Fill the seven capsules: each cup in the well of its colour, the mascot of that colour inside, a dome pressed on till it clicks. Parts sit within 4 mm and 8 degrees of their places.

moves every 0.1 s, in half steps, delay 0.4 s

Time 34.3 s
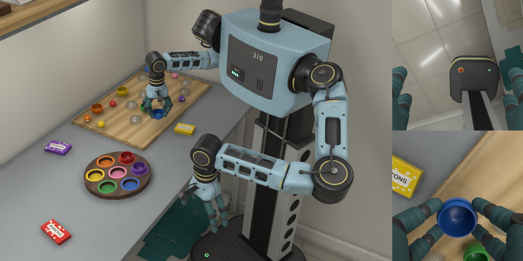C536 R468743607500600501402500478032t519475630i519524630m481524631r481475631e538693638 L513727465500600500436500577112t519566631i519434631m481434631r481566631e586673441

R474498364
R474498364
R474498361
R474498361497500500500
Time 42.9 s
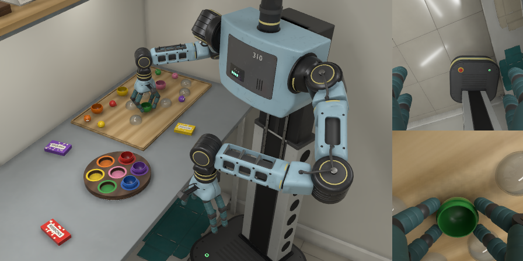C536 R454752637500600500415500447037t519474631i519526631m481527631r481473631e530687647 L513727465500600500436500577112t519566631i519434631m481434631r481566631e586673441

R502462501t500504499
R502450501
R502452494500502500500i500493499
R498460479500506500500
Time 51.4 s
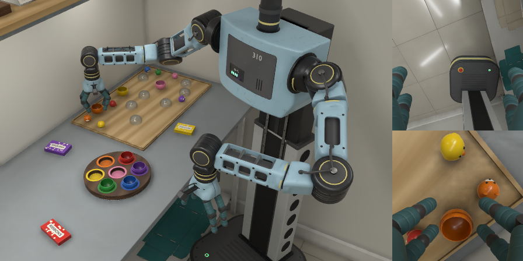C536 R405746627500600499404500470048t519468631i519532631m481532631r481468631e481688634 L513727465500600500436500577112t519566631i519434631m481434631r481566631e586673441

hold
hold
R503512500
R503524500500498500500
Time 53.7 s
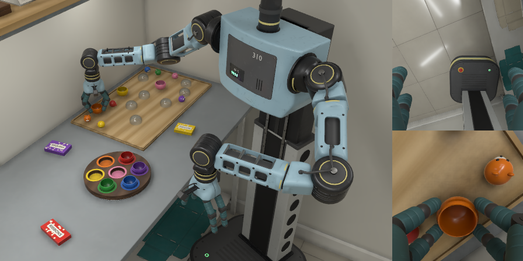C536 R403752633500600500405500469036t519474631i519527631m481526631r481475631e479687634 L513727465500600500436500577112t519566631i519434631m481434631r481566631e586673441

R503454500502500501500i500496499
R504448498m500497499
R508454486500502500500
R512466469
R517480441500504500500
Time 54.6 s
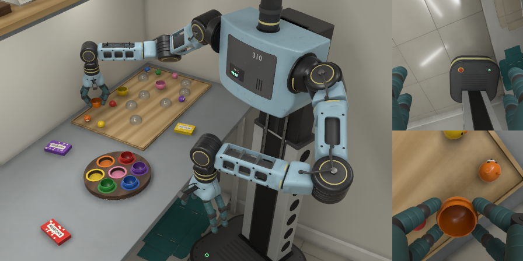C536 R404743631500600500405500470034t519474631i519525631m481525630r481475631e481686636 L513727465500600500436500577112t519566631i519434631m481434631r481566631e586673441

R543498351t500504499i500494498m500494499r500507498
R544498349498504499500
R544498349
R544498349497504500500i500493499
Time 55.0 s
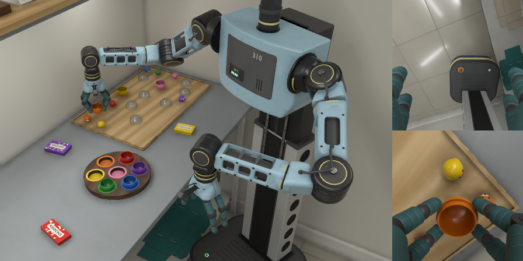C536 R408743616500600501404500472034t519474631i519525631m481525630r481475631e483690634 L513727465500600500436500577112t519566631i519434631m481434631r481566631e586673441

R544498349497504500500
R542498348
R544498349500504500500
R540498359
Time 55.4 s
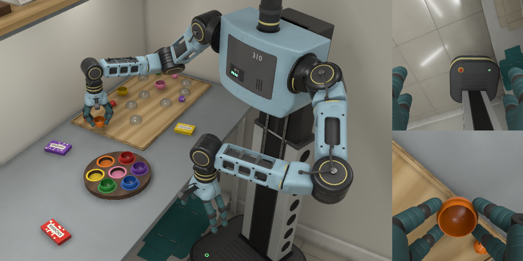C536 R415743590500600501403500474034t519475630i519525630m481524631r481476630e482696625 L513727465500600500436500577112t519566631i519434631m481434631r481566631e586673441

R535498375498504499500
R528496402497504500500
R522496427
R516498457
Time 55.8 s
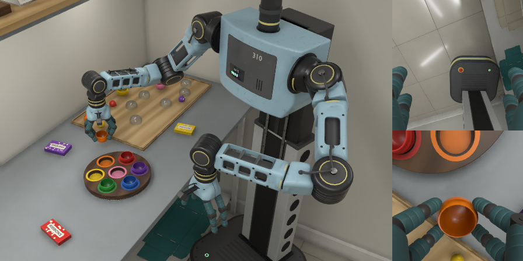C536 R421743570500600501403500476033t519475630i519524631m481524631r481476630e481699616 L513727465500600500436500577112t519566631i519434631m481434631r481566631e586673441

hold
hold
hold
hold
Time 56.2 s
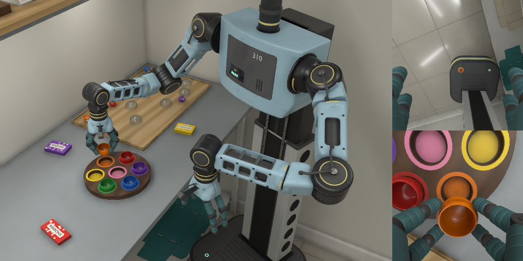C536 R426742552500600501402500478033t519475630i519524631m481524631r481476630e479702604 L513727465500600500436500577112t519566631i519434631m481434631r481566631e586673441

R502512501
R500528500
R502540501
R500544503
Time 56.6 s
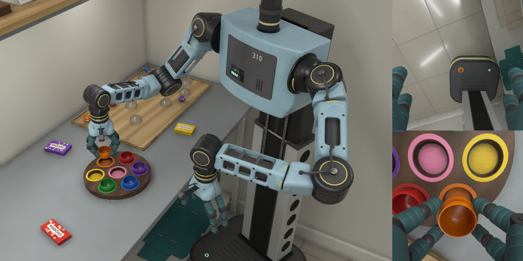C536 R427743550500600500402500478033t519475630i519524631m481524631r481476630e479702604 L513727465500600500436500577112t519566631i519434631m481434631r481566631e586673441

R502538501
R502528501
R503516500
R502508501
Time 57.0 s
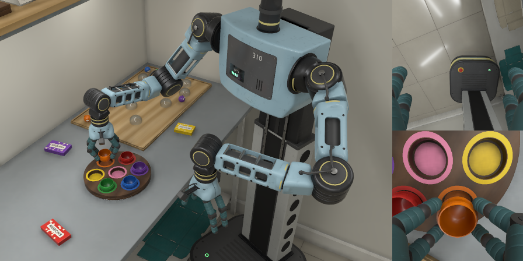C536 R427748550500600500402500478033t519475630i519524631m481524631r481476630e480703604 L513727465500600500436500577112t519566631i519434631m481434631r481566631e586673441

hold
R502500501
hold
hold
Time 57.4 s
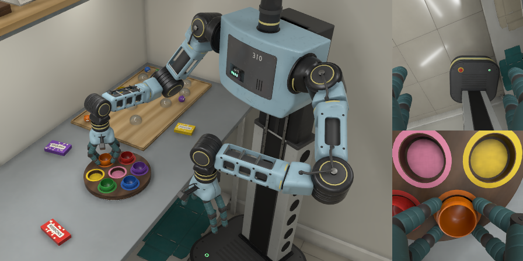C536 R426751550500600500402500478033t519475630i519524631m481524631r481476630e481703604 L513727465500600500436500577112t519566631i519434631m481434631r481566631e586673441

Rt500502500i500496499m500497499r500503500
Rt500501500i500501500m500501500r500501500
Rt500498500i500502500m500502500r500498500
Rt500496500i500504500m500504500r500496500
Rt500494500i500506500m500506500r500494500
Rt500494500i500506500r500494500
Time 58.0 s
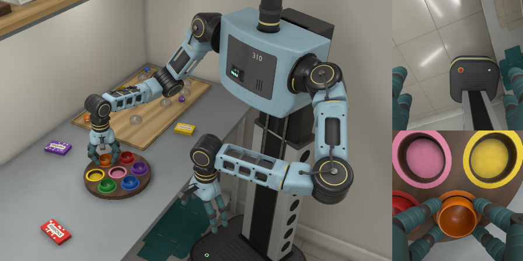C536 R426752550500600500402500478034t519474631i519525631m481525631r481475631e481703604 L513727465500600500436500577112t519566631i519434631m481434631r481566631e586673441

Rt500497500i500504500
hold
R502490501
R502474501
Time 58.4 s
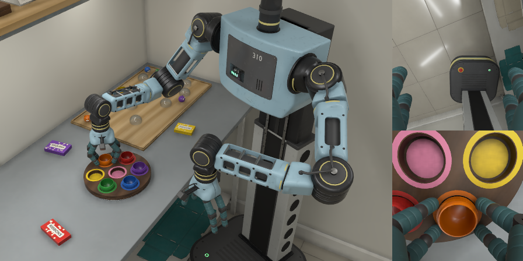C536 R426752550500600500402500478045t519469631i519530631m481530631r481470631e481703604 L513727465500600500436500577112t519566631i519434631m481434631r481566631e586673441

R501464508
R502466521
R502476546
R501486574
R499494600
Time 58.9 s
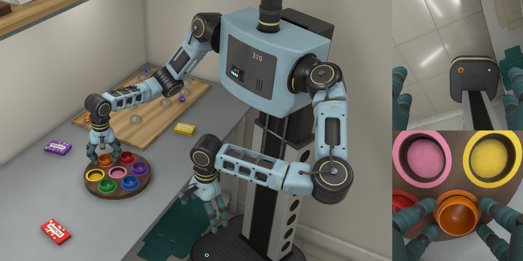C536 R426750550500600500402500478048t519468631i519532631m481531631r481468631e481703604 L513727465500600500436500577112t519566631i519434631m481434631r481566631e586673441

R500498623
R502498639
R501498646
R501498650
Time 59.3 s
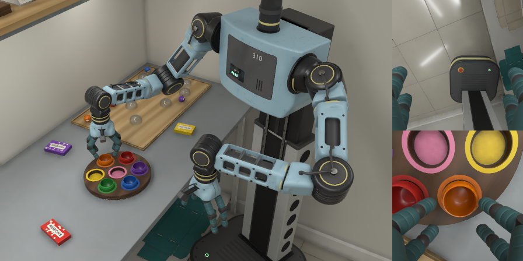C536 R426746557500600500402500478048t519468631i519532631m481531631r481468631e482702611 L513727465500600500436500577112t519566631i519434631m481434631r481566631e586673441

R501498650
R501498650
R501498650
R501498650
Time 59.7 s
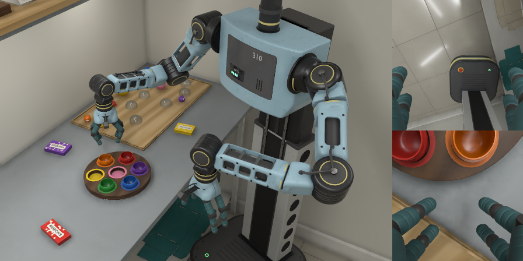C536 R426746575500600499402500478048t519468631i519532631m481531631r481468631e487700622 L513727465500600500436500577112t519566631i519434631m481434631r481566631e586673441

R501498650
R502498652
R502498652
R502500652
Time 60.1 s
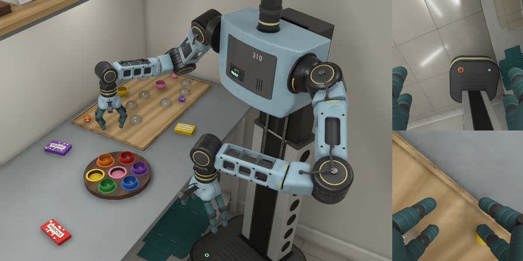C536 R426746601500600499402500478048t519468631i519532631m481531631r481468631e496695636 L513727465500600500436500577112t519566631i519434631m481434631r481566631e586673441

R502500652
R502500652
R502500652
R502498644
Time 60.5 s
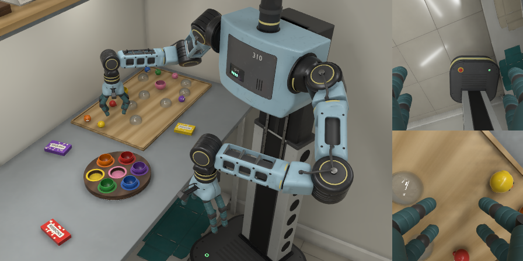C536 R425746622500600499402500478048t519468631i519532631m481531631r481468631e500692641 L513727465500600500436500577112t519566631i519434631m481434631r481566631e586673441

R502500634
R503500613
R504500587
R504500557
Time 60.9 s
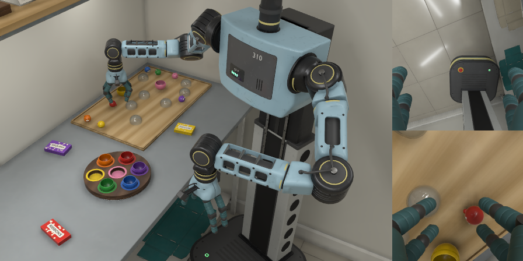C536 R425746648500600499402500478048t519468631i519532631m481531631r481468631e501687646 L513727465500600500436500577112t519566631i519434631m481434631r481566631e586673441

R504500532
hold
hold
hold
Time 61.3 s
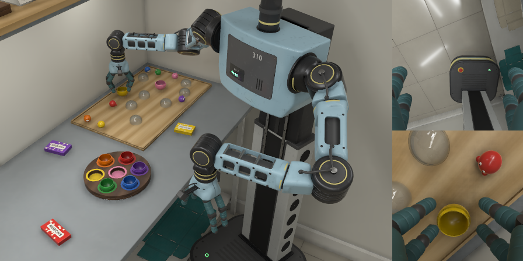C536 R425746665500600499402500478048t519468631i519532631m481531631r481468631e499683648 L513727465500600500436500577112t519566631i519434631m481434631r481566631e586673441

hold
R503514500
R503526500
R503534500
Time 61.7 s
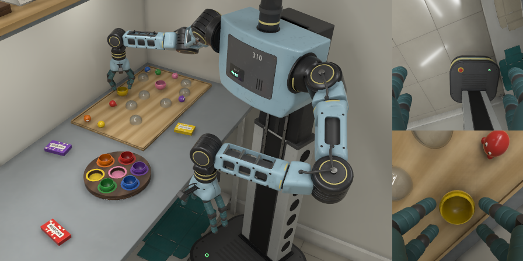C536 R425746668500600500402500478048t519468631i519532631m481531631r481468631e498683648 L513727465500600500436500577112t519566631i519434631m481434631r481566631e586673441

R503530500
hold
R503508500
hold
hold
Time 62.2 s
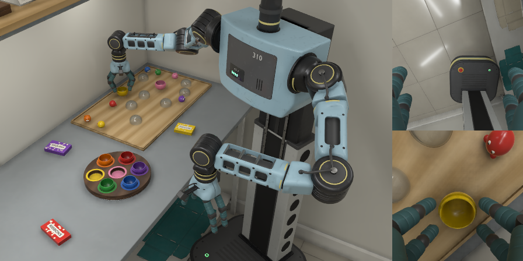C536 R425750668500600500402500478048t519468631i519532631m481531631r481468631e497684647 L513727465500600500436500577112t519566631i519434631m481434631r481566631e586673441

hold
Rt500511500i500489500m500490500r500511500
Rt500503500i500495499m500496500r500505500
Rt500503500i500496500
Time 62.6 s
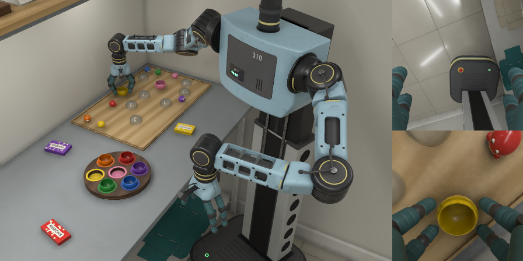C536 R425752668500600500402500478048t519468631i519532631m481531631r481468631e497684647 L513727465500600500436500577112t519566631i519434631m481434631r481566631e586673441

Rt500499500i500498500r500501500
Rt500504499i500495499m500495499r500505499
Rt500507499i500491498m500491498r500509498
hold
Rm500493499
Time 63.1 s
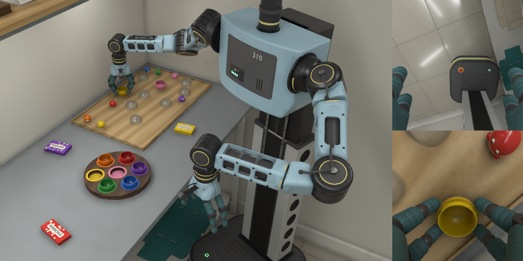C536 R425752668500600500402500478038t519473631i519527631m481527631r481473631e497684647 L513727465500600500436500577112t519566631i519434631m481434631r481566631e586673441

R503492500
R503478500
R503464500
R503450500
R501452491
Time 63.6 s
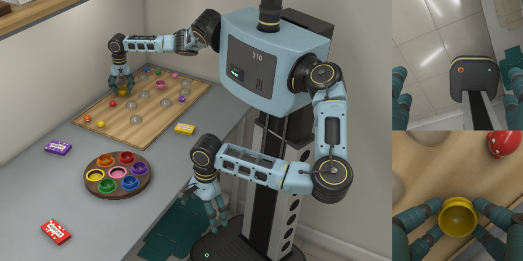C536 R425752668500600500402500478033t519476630i519525631m481525630r481475630e497684647 L513727465500600500436500577112t519566631i519434631m481434631r481566631e586673441

R501460478
R501474457
R500486431
R500494404
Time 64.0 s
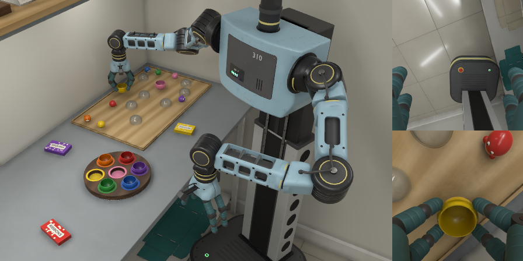C536 R425746668500600500402500478032t519476630i519525631m481525631r481475630e498684647 L513727465500600500436500577112t519566631i519434631m481434631r481566631e586673441

R496498382
R497498367
R498498358
R498498356
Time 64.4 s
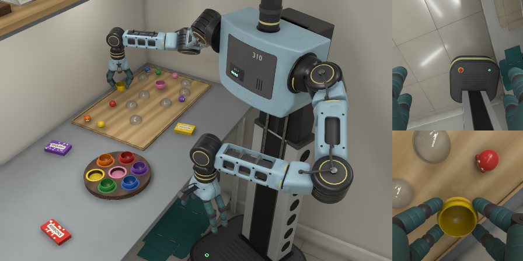C536 R425743661500600500402500478032t519476630i519525631m481525631r481475630e500684648 L513727465500600500436500577112t519566631i519434631m481434631r481566631e586673441

R497498353
R497498353
R497498353
R497498353
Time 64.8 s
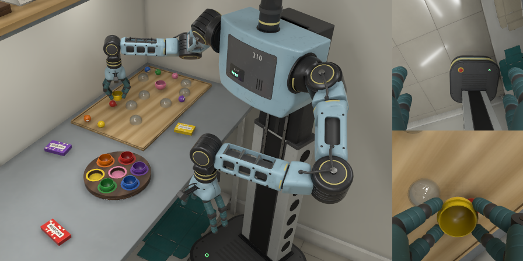C536 R424743641500600501402500478032t519476630i519525631m481525631r481475630e501688645 L513727465500600500436500577112t519566631i519434631m481434631r481566631e586673441

R497498353
R496498354
R496498354
R496498354
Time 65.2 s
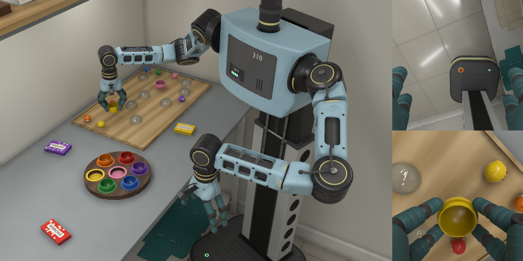C536 R423743616500600501402500478032t519476630i519525631m481525631r481475630e496692639 L513727465500600500436500577112t519566631i519434631m481434631r481566631e586673441

R496498354
R497498353
R497498353
R496498354
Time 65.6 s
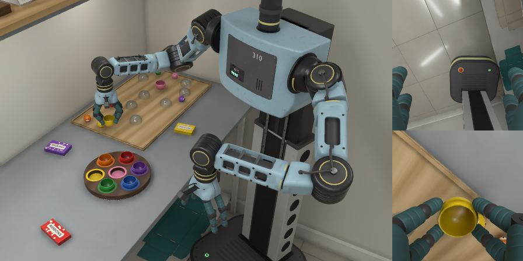C536 R422743593500600501402500478032t519476630i519525631m481525631r481475630e488695631 L513727465500600500436500577112t519566631i519434631m481434631r481566631e586673441

R496496354
R496496354
R496496354
R497496360
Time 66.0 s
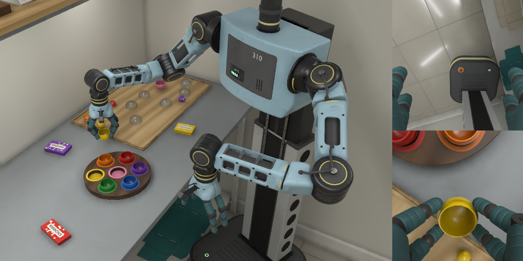C536 R422743573500600501402500478032t519476630i519525631m481525631r481475630e482698622 L513727465500600500436500577112t519566631i519434631m481434631r481566631e586673441

R497498370
R499498391
R499498418
R500496446
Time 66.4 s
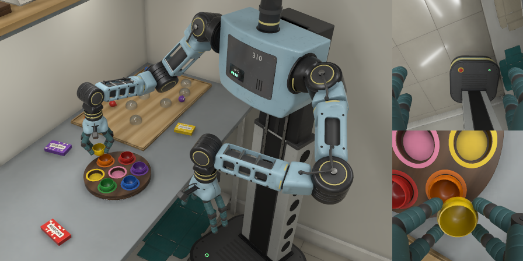C536 R421743548500600501402501478032t519476630i519525631m481525631r481475630e475699601 L513727465500600500436500577112t519566631i519434631m481434631r481566631e586673441

hold
hold
hold
hold
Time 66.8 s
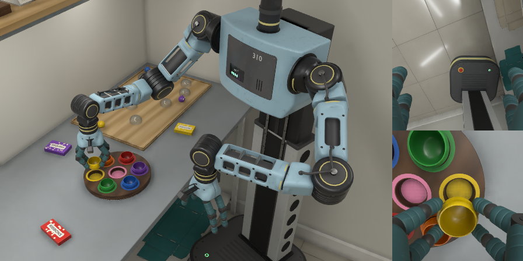C536 R421743533500600501402500478032t519476630i519525631m481525631r481475630e472697589 L513727465500600500436500577112t519566631i519434631m481434631r481566631e586673441

R503514500
R503528500
R503540500
R503542500
R504538501
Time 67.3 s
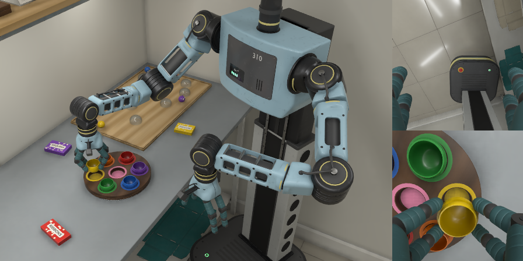C536 R420742532500600500402500478032t519476630i519525631m481525631r481475630e472697588 L513727465500600500436500577112t519566631i519434631m481434631r481566631e586673441

R504528501
R503516502
R502508501
hold
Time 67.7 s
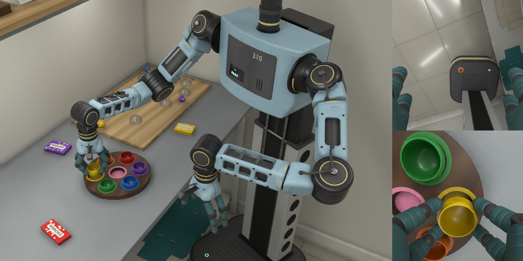C536 R420748531500600500402500478032t519476630i519525631m481525631r481475630e473698587 L513727465500600500436500577112t519566631i519434631m481434631r481566631e586673441

hold
hold
Rt500502500i500495499m500495499r500505499
Rt500501500i500498500m500498500r500502500
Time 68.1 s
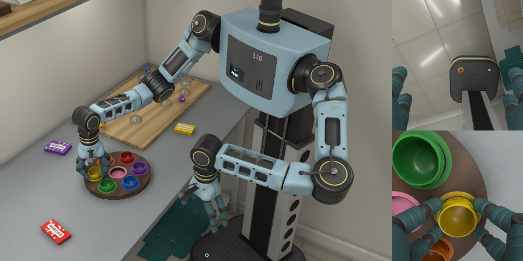C536 R421751531500600500402500478032t519476630i519524631m481525631r481475630e474698587 L513727465500600500436500577112t519566631i519434631m481434631r481566631e586673441

Rt500499500i500501500m500501500r500499500
Rt500497500i500504500m500503500r500497500
Rt500495500i500505500m500505500r500495500
Rt500493500i500506500m500507500r500494500
Rt500495500m500505500
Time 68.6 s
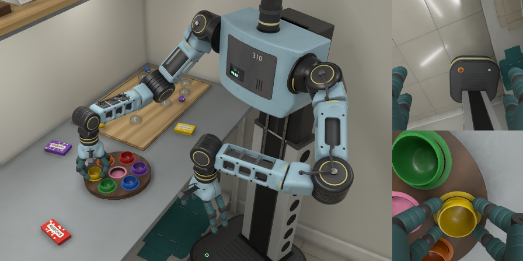C536 R421751531500600500402500478033t519475631i519525631m481525631r481475631e474698587 L513727465500600500436500577112t519566631i519434631m481434631r481566631e586673441

hold
R502496501
R502482501
R502468504
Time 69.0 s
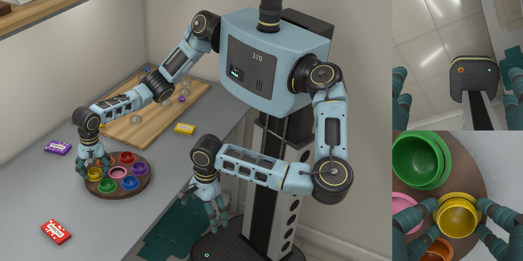C536 R421752531500600500402500478045t519469631i519530631m481531631r481469631e474698587 L513727465500600500436500577112t519566631i519434631m481434631r481566631e586673441

R506464516
R511472533
R521484560
R527492586
R536496612
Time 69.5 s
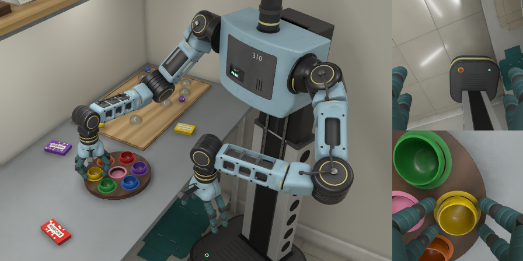C536 R421749531500600500402500478047t519468631i519531631m481532631r481468631e473698588 L513727465500600500436500577112t519566631i519434631m481434631r481566631e586673441

R542498631
R545498643
R546498649
R548498650
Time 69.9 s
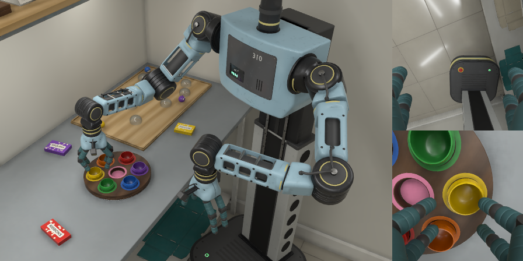C536 R423746541500600500402500478047t519468631i519531631m481532631r481468631e477701599 L513727465500600500436500577112t519566631i519434631m481434631r481566631e586673441

R548498650
R548498650
R548498650
R547498651
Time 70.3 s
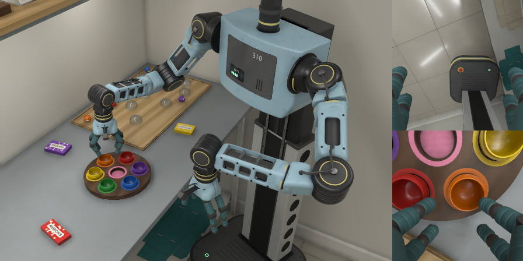C536 R430746562499600499402499478047t519468631i519531631m481532631r481468631e485701619 L513727465500600500436500577112t519566631i519434631m481434631r481566631e586673441

R548500650
R548500650
R548500653503502500500
R548498653
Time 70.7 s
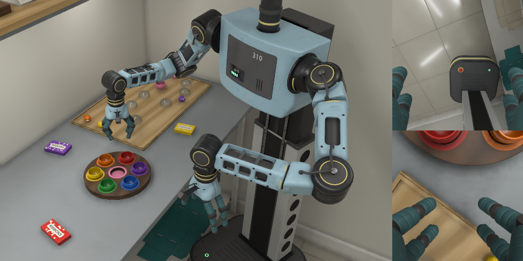C536 R437746585500600499402499478047t519468631i519531631m481532631r481468631e498696636 L513727465500600500436500577112t519566631i519434631m481434631r481566631e586673441

R548498653
R548500653
R547500654e580478508
R548500653e573488498
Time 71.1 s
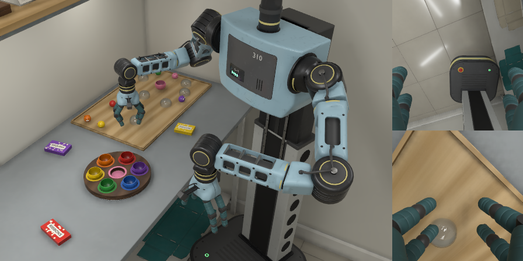C536 R444746608500600499402500478047t519468631i519531631m481532631r481468631e514691645 L513727465500600500436500577112t519566631i519434631m481434631r481566631e586673441

R548500653e564500487
R551500652e550504484
R551500652e538508481
R551502652e525508486
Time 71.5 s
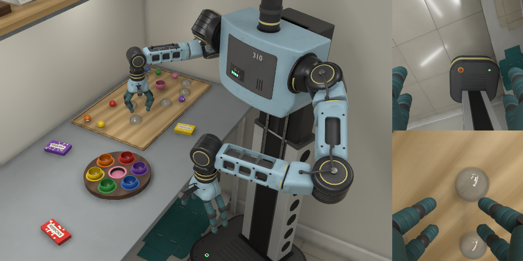C536 R450746629500600499402500478047t519468631i519531631m481532631r481468631e524687648 L513727465500600500436500577112t519566631i519434631m481434631r481566631e586673441

R551502649e515498496
R548502640e503496502
R544500625e494502501
R535500599e490504500
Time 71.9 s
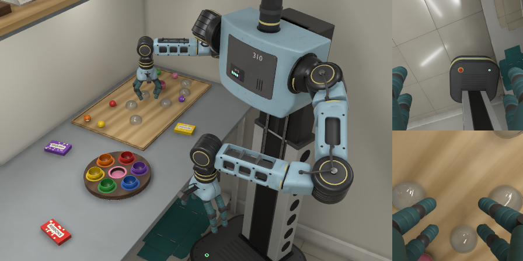C536 R457746655500600499402500478047t519468631i519531631m481532631r481468631e534687645 L513727465500600500436500577112t519566631i519434631m481434631r481566631e586673441

R528502571
R517502544
R511502523
hold
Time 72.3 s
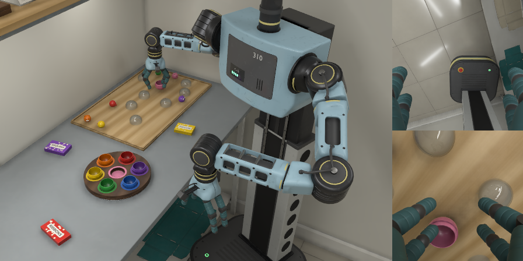C536 R464746676500600499402500479047t519468631i519531631m481532631r481468631e533687645 L513727465500600500436500577112t519566631i519434631m481434631r481566631e586673441

hold
hold
hold
R500514500
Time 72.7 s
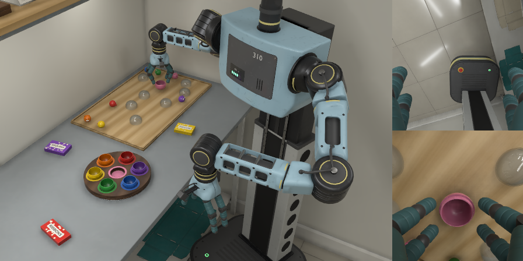C536 R466746683500600500402500479047t519468631i519531631m481532631r481468631e533687646 L513727465500600500436500577112t519566631i519434631m481434631r481566631e586673441

R500528500
R500534500
R500530500
R502520501
hold
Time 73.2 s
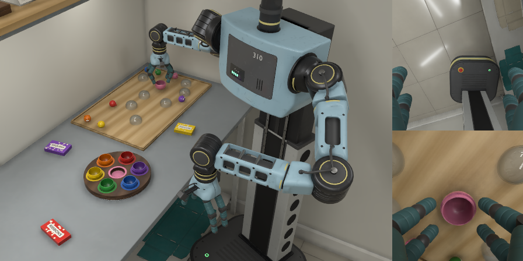C536 R466746684500600500402500479047t519468631i519531631m481532631r481468631e533687646 L513727465500600500436500577112t519566631i519434631m481434631r481566631e586673441

hold
hold
hold
Rt500511500i500490500m500489500r500511500
